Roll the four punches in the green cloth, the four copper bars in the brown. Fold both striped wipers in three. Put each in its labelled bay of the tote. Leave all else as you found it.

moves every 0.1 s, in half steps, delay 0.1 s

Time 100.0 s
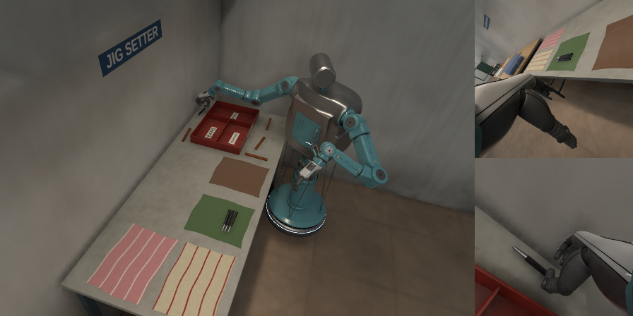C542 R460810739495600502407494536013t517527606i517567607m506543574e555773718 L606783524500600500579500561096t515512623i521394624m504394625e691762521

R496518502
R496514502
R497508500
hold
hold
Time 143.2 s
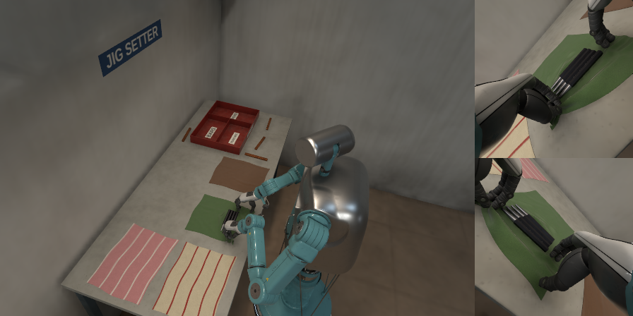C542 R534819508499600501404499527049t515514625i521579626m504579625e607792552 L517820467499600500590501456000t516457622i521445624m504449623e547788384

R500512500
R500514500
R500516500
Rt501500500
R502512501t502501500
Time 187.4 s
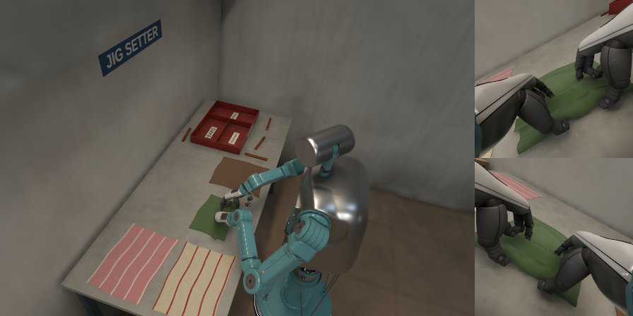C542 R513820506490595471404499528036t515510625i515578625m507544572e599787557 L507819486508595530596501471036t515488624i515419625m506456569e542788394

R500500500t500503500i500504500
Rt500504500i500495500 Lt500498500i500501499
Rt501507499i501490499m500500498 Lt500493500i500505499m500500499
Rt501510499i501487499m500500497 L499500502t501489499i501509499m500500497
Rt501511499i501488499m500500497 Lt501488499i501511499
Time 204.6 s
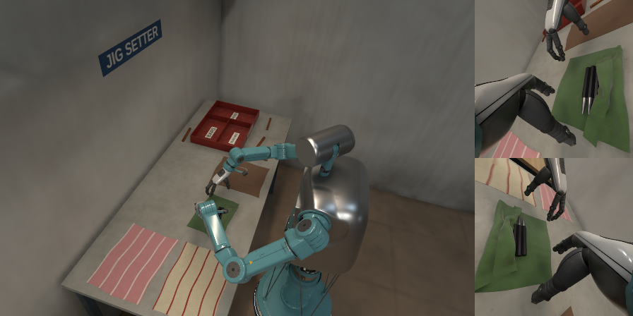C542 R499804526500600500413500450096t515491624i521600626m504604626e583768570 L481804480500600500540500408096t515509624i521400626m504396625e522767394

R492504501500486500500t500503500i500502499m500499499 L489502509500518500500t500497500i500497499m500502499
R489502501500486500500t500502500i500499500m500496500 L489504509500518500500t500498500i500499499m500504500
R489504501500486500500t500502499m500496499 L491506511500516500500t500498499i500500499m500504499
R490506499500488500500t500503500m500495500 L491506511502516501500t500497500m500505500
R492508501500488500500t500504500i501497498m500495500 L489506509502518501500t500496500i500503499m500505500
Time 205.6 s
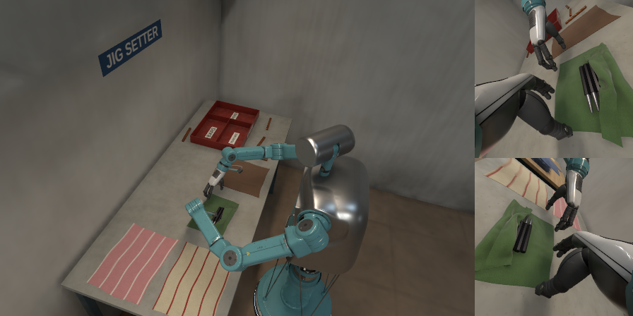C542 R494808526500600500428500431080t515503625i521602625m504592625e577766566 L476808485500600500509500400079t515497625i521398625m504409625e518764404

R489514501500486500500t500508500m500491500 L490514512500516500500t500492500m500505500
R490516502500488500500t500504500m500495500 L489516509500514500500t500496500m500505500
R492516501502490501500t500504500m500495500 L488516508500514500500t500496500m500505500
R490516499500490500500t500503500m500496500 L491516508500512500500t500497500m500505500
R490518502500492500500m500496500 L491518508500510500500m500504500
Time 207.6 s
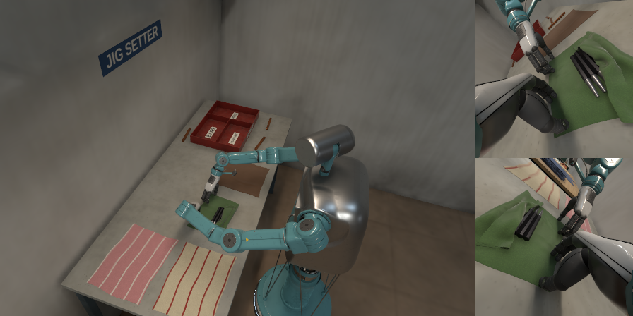C542 R489819527500600500442500419052t515515625i521583626m504580625e570766558 L471819489500600499487499401053t515486625i521417626m504420625e518760421

R500514500t500504500i500499500m500498500 L500516500500500500500t500499500i500500499
R500516500t500510499i500496500m500497500 Lt500494500i500503500m500502500
R502514501t501514498i500494499m500496499 Lt501488499i500505500m500503500
R502512501t501511498m500496499 L500512497t501486499i500507500m500503500
Rt500505500m500496500 Lt501490499m500503500
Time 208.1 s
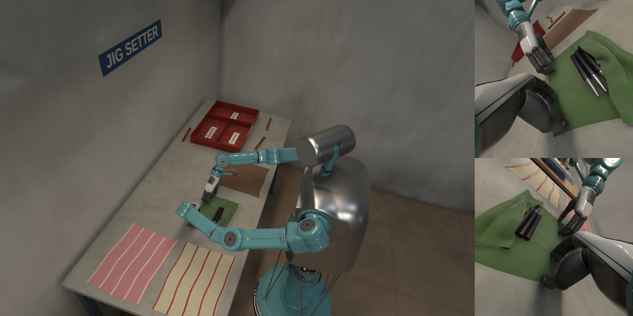C542 R489820526500600500442499419040t515523623i521580625m504577625e570766557 L471820490499600500487500401046t515482624i521419625m504423625e518760422

Rt500500501 Lm500503500
Rt500498501i500498500 Lt500499500m500503500
Rm500497500 Lt499501500i500503500m500503500
Lt499502500i500502500
Rt500497501
Lt500502501
Lt500502501i500501500
Rt499495500m500499500 L500512494t500504501m500501500
R502510504t499494500i500499500 L500512497t500505500i500502500
R500510503t499493501m500501500 Lt500506500m500499500
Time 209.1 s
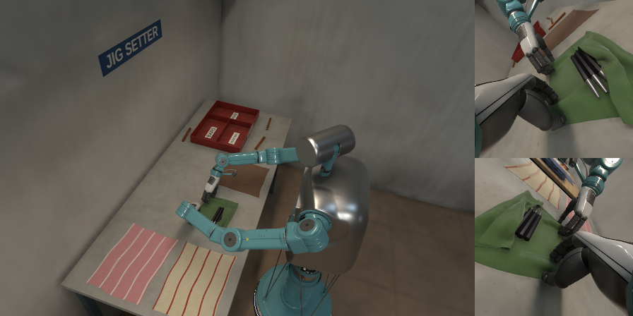C542 R489820526500600499442499419035t516526624i521577625m504574625e570766558 L471820490500600500487500401037t516476624i521422625m504425625e518761422

R499512502t500496501i500498500m500499500 L500512497t500504500i500503500m500501500
Rt500501500i500499500 L500512497t500498500i500502500
R502512501t500508499i500495500m500497500 Lt500490499i500506499m500503500
R500510500t501516497i500490499m500495499 L500514500t501482497i500511498m500505499
Rt502522494i500486497m500492498 Lt502478494i500515497m500507498
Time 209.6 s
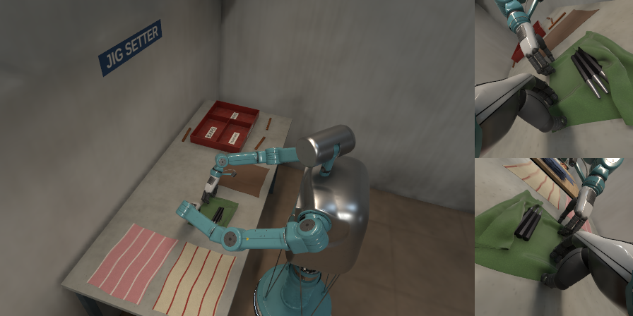C542 R488820526500600500442500419038t515522624i521576625m504574625e569766557 L471820491500600500487500401039t515479624i521424625m504426625e518760422

R500510503t502518495i500486497m500492498 L500512497t502483495i499515497m500507498
R500510503t501511497i500487497m500493499 Lt501489497i499513497m500506499
R500510503t500506499m500495500 L498510496i499512498m500505500
R502510504i499488498m500496500 L498512496t500497500m500504500
R502512504t500503499i499488497m500496499 L498512496t500496499i500512497m500504500
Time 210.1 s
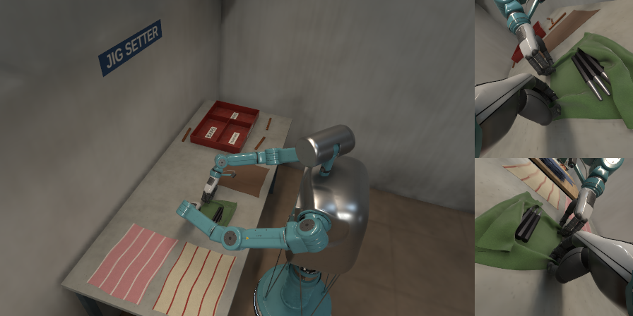C542 R488820525499600499442499419003t517547618i521566624m504563623e569766556 L472820492500600501487501401004t517454618i521434624m504436623e518760424

Rt500500501i499490498m500497500 Lt500498500i500511498
Rt499496503i500494499m500499501 Lt499503502i500508499
R503512508t499493503i500496499 Lt499507503i500505499m500500501
Rt499493503i500497500 Lt499508503i500503499
Rt499493502i500497500m500500501 Lt499507503i500502500m500499501
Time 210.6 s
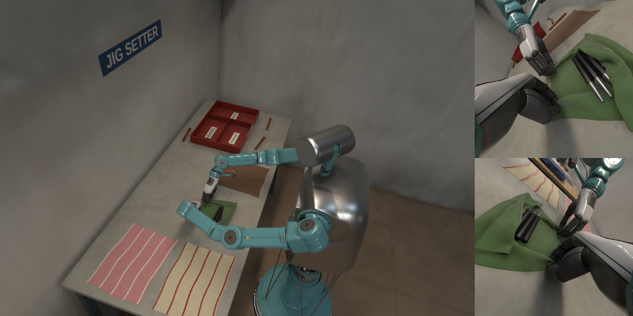C542 R487820524499600498442498419003t516545621i521564624m504561624e569766556 L472820493500600501487501401002t517455620i521437624m504440623e519760424

Rt499494502i500498500m500501501 Lt499506502i500502500m500499501
Ri500499500 L498514493t499505502i500502500
Rt500497501 Lt500504501i500501500m500499501
Rt500497501 Lt500503501
Rt500496501i500499500 Lt500503501m500498501
Rt500501500i500496499 L498514493t500498500i500504500m500500501
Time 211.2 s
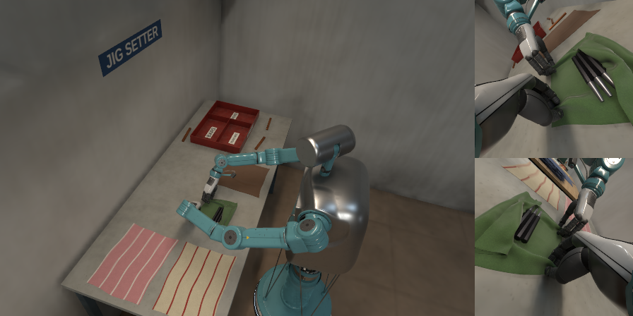C542 R487820524499600499442498418011t515537623i521565625m504561625e569766556 L472820492500600501487501401012t515464623i521435625m504439624e518760424

R502512507t501506498i500493498m500498499 Lt501492497i500507498m500502499
Rt501511497i500490498m500496499 L498512493t501487496i499511497m500504499
Lt501491497i499510497m500503499
Rt501513494i499485495m500495498 Lt501489496i499514496m500504499
Rt501511495i499484495m500495498 L497512492t501489495i500515495m500505498
Rt501511495i499483494m500494498 Li500516495
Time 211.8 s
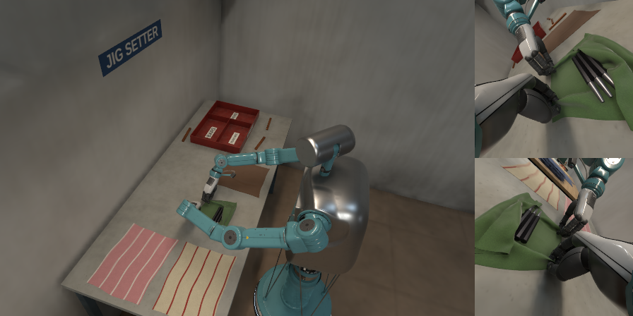C542 R487820524499600498442498418000t516548620i521563625m504558624e569766556 L472820493500600501487501401000t517452620i521438625m504442624e518760424

Lt501490495m500505498
Lt501489495
L499514492i498515495m500505498
Rt501511495i499484495 Lm500506498
L498512490
Ri499484494m501493497 Lt501488494i499516494
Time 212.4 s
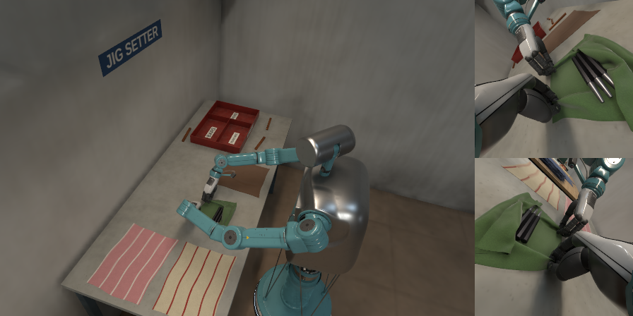C542 R487820524499600499442498418000t516548620i521561625m504558624e569766556 L472820493500600501486501401000t516452620i520440625m504443624e519760424

Rt502512495i499483494
Rt502512494 Li500516494
hold
Rm500493497
R503512508
R503510508504502498500 L497510492
R505506507 L498504490
R505498507t502513494 L498494490
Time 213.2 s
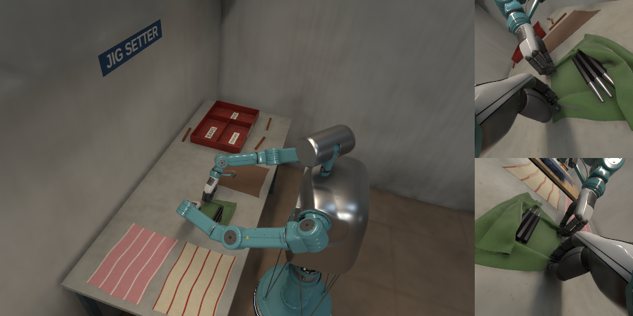C542 R487820524499600499442499419000t516548620i520561625m504558624e569766556 L472820492500600501486501401000t517452620i521440625m504443624e518760424

R506488502503502497500 L499484492497500500500t501487494
R507480501m500492497 L501476493497500500500m501506497
R508478499 L502474491
R508480499503500500500 L504474490
R508480499 L505476488m500507497
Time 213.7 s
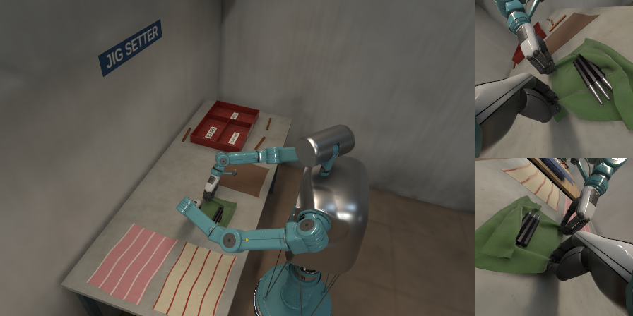C542 R489816524500600500441501419000t516548620i520561625m504558625e570766558 L472815491500600499486499401000t517452620i521440625m505443624e518760420

R511482499i500483493 L508476488499498502500
R513482498502502501500 L509478489
R514484496 L513480488500500503500
R514486496503500503500 L515480486500500503500
R515488495 L515482486500500503500i499516494
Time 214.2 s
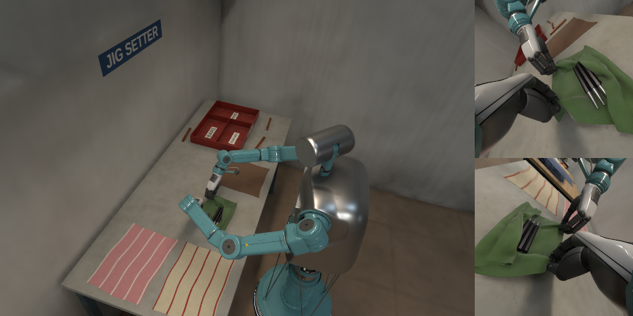C542 R492811522499600502441501419000t516548620i521560625m504558625e572766561 L475809489498600500486499401000t517452620i521440625m504443624e517761414

R517488496500500503500 L515484486500500503500
R517488496502500504500 L517484486502500504500
R517488496 L519484485500498506500
R517488493502500504500 L519484485
R518488494502500504500 L519486485500500503500
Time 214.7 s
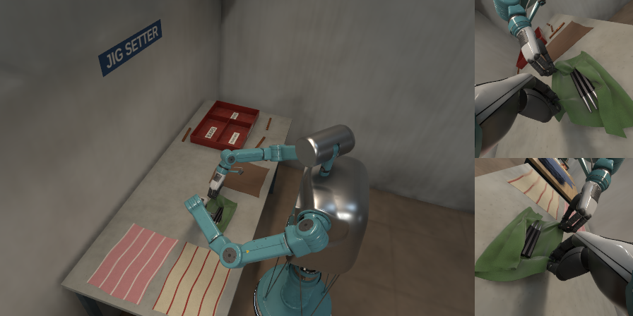C542 R495807520495600503441500419000t516548620i521560625m504559625e575766564 L480804486494600501487500401000t517452620i522440625m504442625e518763406

R518488494502502504500 L519486485502500504500
R519490493502502504500 L520488483500500506500
R519492493502500504500 L519490482500500506500
R521492494503500505500 L520490483500500506500
R521492494 L520490483500498506500
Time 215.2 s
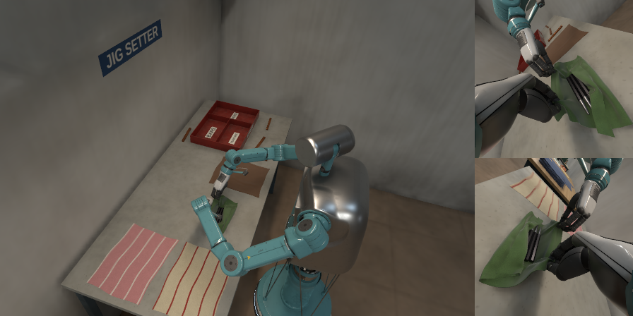C542 R500804518491599504441498419000t516548620i521560625m504559625e579767567 L485801483490600502486501401000t517452620i522440625m504442625e519765399

R521494494502500504500 L520492483500498506500
R515496498503500503500 L515494486502500504500
L509498489
R503500503502502501500
hold
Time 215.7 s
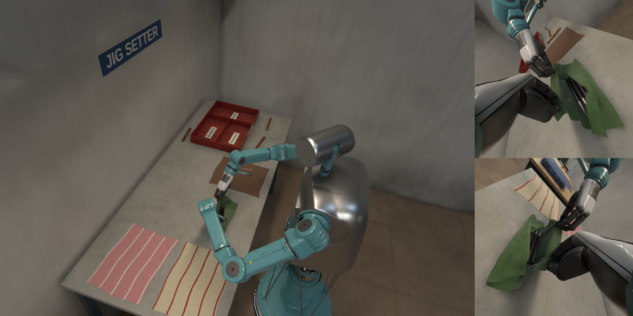C542 R503803516488599505442497419000t516548620i521560625m504559625e582768569 L490800481487599504486502401000t517452620i522440625m504442625e521766394

hold
hold
R502500504501500498500 L500498494
R503498503 L500496494
R506494500 L502492494499498502500
R507490498502498501500 L504488493500498503500
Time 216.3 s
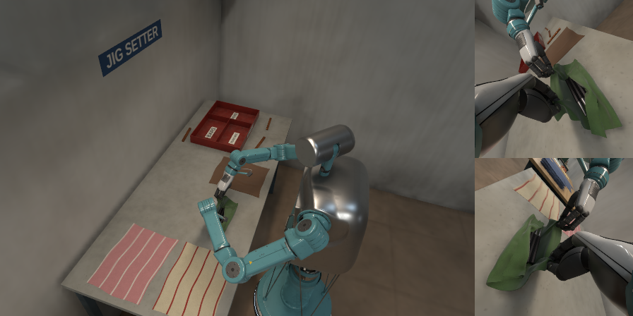C542 R503803516487599505442497419000t516548620i521560625m504559625e582768569 L490799481487599504486502401000t517452620i522440625m504442625e521766393

R508488499 L507488492
R508488499502498501500 L507488492
R507488498 L507488492500500503500e498490487
R507488498502500501500 L507486492
R508488497502500501500 L508486494
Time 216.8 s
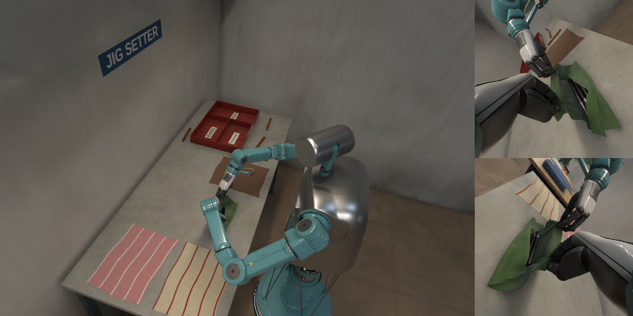C542 R505800514486599506443497418000t516548620i521560625m504558625e583767569 L492797480485599504486502401000t517452620i522440625m504443625e521765391

R508488497500498503500 L508488494499498502500
R507488498 L508488494500498503500
R507488498500498500500 L508488494t501486494
R507490498 L505490494
R504494498 L503492497m500507497
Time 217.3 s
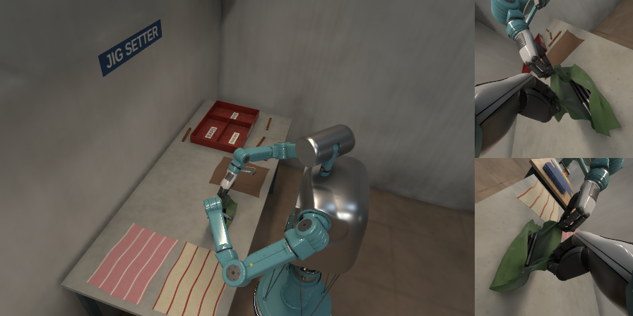C542 R507797513484599506444496417000t516548620i521560625m504558625e583767570 L494794479483599505487502401000t517452620i522440625m504443624e521764389

R503498500502500501500 Li498517493
Lt501486493
R500500500500500500500
hold
hold
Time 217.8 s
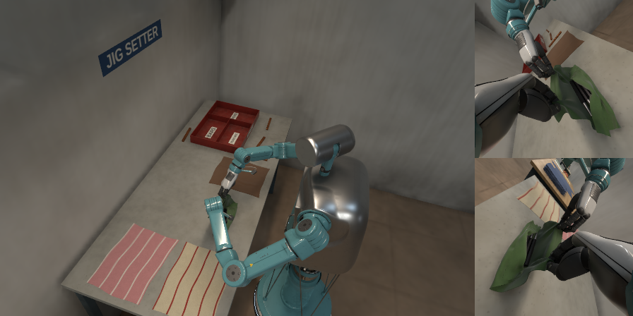C542 R507796513484599506445496417000t516548620i521560625m504558625e583767571 L495793479483599505487502401000t516451621i520439625m504443624e521764389

hold
hold
hold
hold
hold
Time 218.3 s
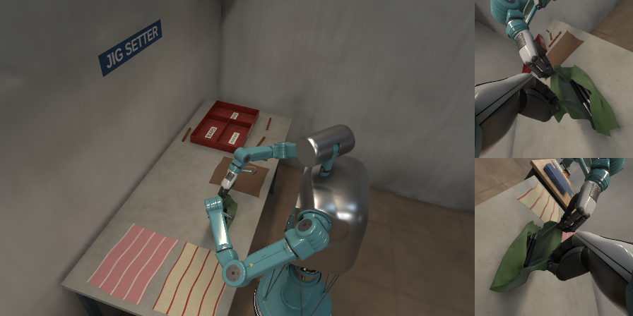C542 R507796513484599506445496417000t516548620i521560625m504558625e583767570 L495793479483599505487502401000t516451621i520440625m504443624e521764389

hold
hold
hold
hold
hold
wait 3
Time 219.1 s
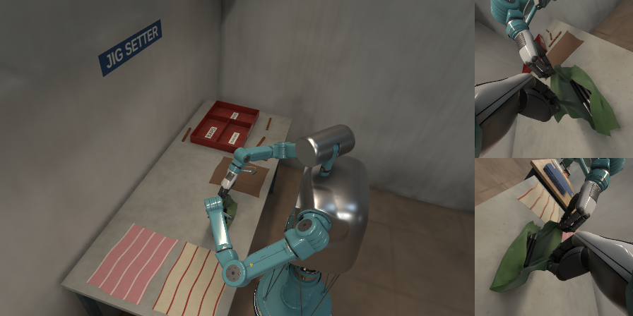C542 R507796513484599506445496417000t516548620i521560625m504558625e583767570 L495793479483599505487502401000t516451621i520440625m504443624e521764389

hold
hold
hold
Lm501507497
hold
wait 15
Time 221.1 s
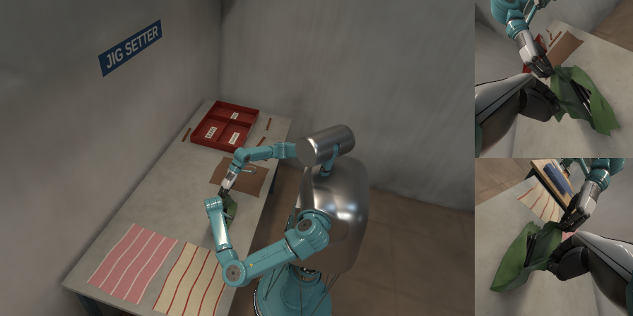C542 R507796513484599506445496417000t516548620i521560625m504558625e583767570 L494793479483599505487502401000t516451621i520440625m504443625e521764389

hold
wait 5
R503498500 L500498497
R506498500 L504496495502500501500
R508496497500500503500 L510494495
R512494495 L514494493502498504500
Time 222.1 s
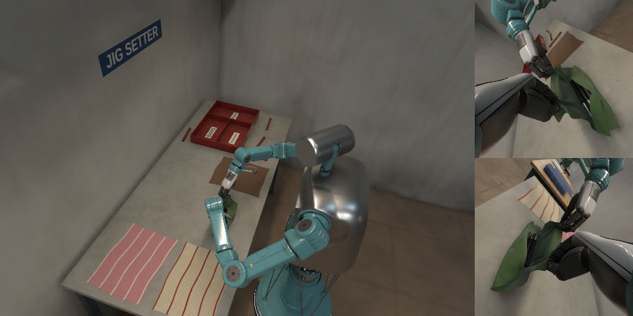C542 R508796513484599506445496417000t516548620i521560625m504558625e583767571 L495792478483598505487503401000t516451621i520440625m504443625e521764388

R512494495502498504500 L515492492
R515494495502498504500 L515492492502498504500
R515496495 L515494492
R515496495500500503500 L517496493500500503500
R514498493502500504500 L517498493500500503500
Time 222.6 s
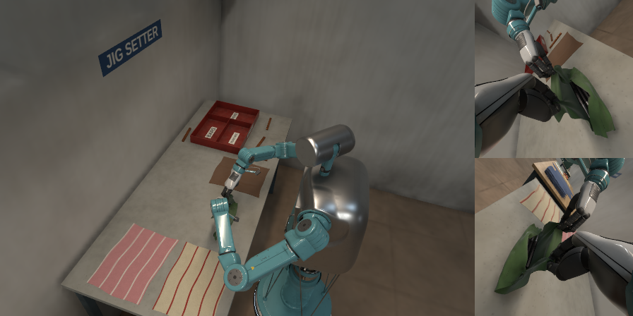C542 R511794511481598506446495416000t516547620i521560625m504557625e585767572 L499791477480598506488504401000t516451621i520440625m504443625e522765385

R515498495502498504500 L517498493502500504500
R515500495 L517498493503498503500
R514500496500500503500 L517500493503498503500
R515500495502500504500 L517500493
R515500495 L517500493500500503500
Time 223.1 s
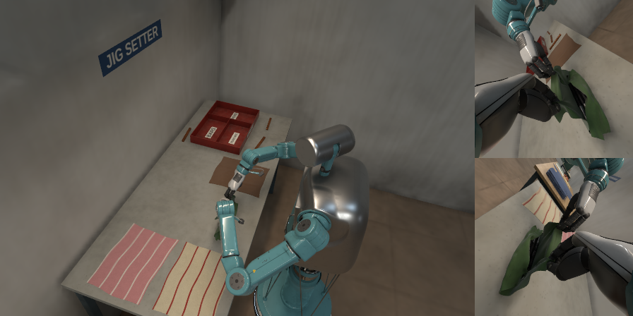C542 R515794510477597507447494416000t516547620i521560625m504557625e588768573 L503791475477597508488505401000t516451621i520440625m504443625e524766382

R515502495500498503500 L518500494500500503500
R515502495502498504500 L518502494502498504500
R515502495 L517502493
R515502495503500503500 L517502493500500503500
R515502495 L517504493500500503500
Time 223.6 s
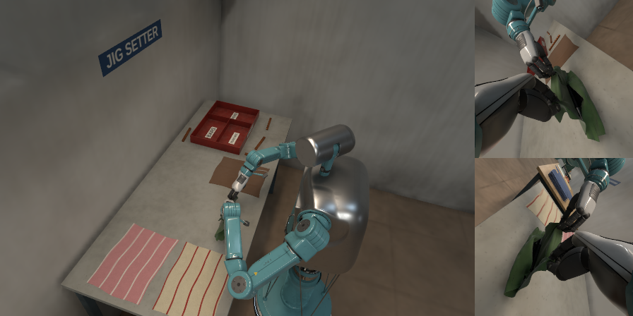C542 R519794508474596508448493415000t516547620i521560625m504557625e591769574 L507791474474596508489506401000t516451621i520440625m504443625e526767379

R514504496500500503500 L515504495502500504500
R510504498 L512502495
R507502498 L508502497
R503500500502500501500
hold
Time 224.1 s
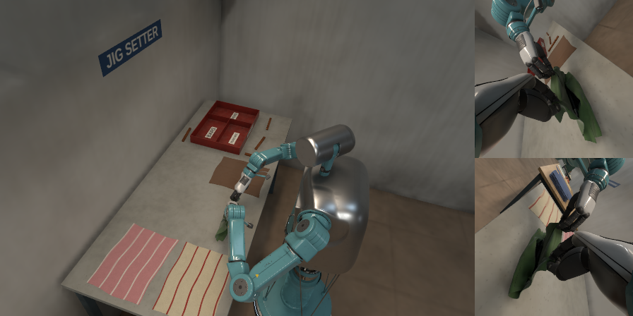C542 R521795507473596509448493415000t516547620i521560625m504557625e593770574 L510792473472596509489506401000t516452621i520440625m504443625e528767377

hold
hold
hold
hold
hold
hold
R500500500
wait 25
R503500500500500503500 L504502498500498503500
R507502498502498504500 L508504497500498506500
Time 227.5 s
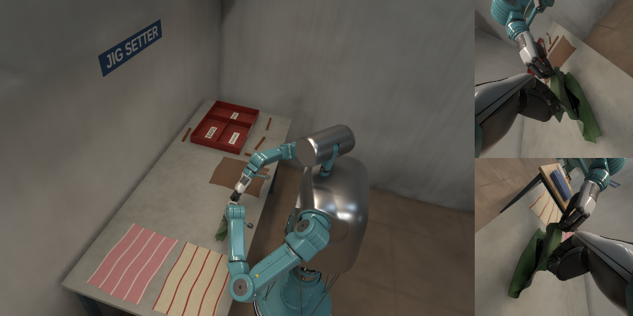C542 R521795508472596509448493415000t516547620i521560625m504557625e593770574 L510792473472596509489506401000t516451621i520440625m504443625e528768377

R514508496505498510500 L515508495504500511500
R521510494507498514500 L522510493505502515500
R525512493507498517500 L526514491504502517500
R522512493506498518500 L525514493504500517500
R519514493506498518500 L522516493506500518500
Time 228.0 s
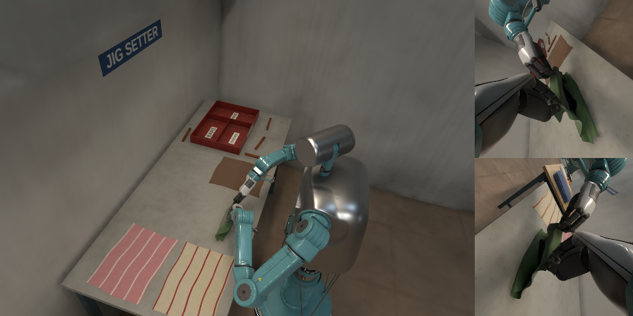C542 R525797506461591513451491413000t516548620i521560625m504557625e598772575 L515794472461591512488508401000t516452621i520440625m504443625e532770374

R518514494507498517500 L522516493506502518500
R518514494507498517500 L522516493504502520500
R517514496507498517500 L519516493506500518500
R517516496507498517500 L518518494506500518500
R515518495508498518500 L518520494504500517500
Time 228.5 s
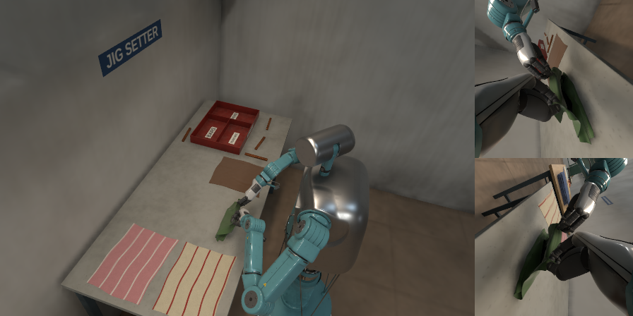C542 R529800505448584517454489412000t516548620i521560625m504557625e606775575 L520798470447583517486511402000t516452621i520440625m504444625e540774369

R515520495508498518500 L517520493504500517500
R514520496507498517500 L517522493506502518500
R514520496506498518500 L515522495506502518500
R511522496506498518500 L514524496504500520500
R510524498508498518500 L511524496504500520500
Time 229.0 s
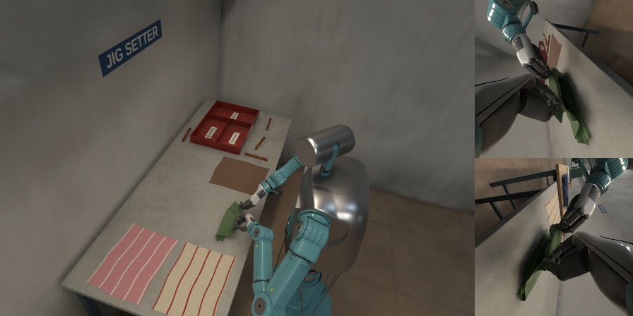C542 R532805504435573520457487411000t516548620i521560625m504557625e616779573 L523804469435573521483512402000t516452621i520440625m504444625e549778365

R507524498508498518500e529512491 L510526498506502518500
R505526497507500517500e529512488 L505528497504502517500
R504526498507500517500 L505530497504500517500
R504526498508498515500 L504528498504500517500
R503526500508498515500 L504530498502502515500
